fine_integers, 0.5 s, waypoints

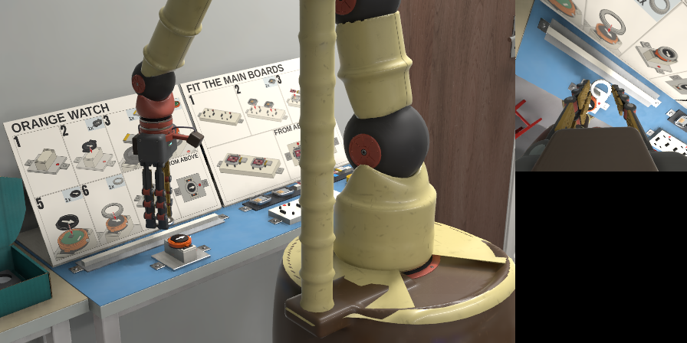R 531 121 79, 1 0 -100, 64 -77 0, 45. Camera -753 829 721, 75 -56 -36, -60 -80 -2
53123,12057,7855,-29529,-10707,-197,4534

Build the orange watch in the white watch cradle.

48150,11712,7835,-22332,-22135,-41,3696
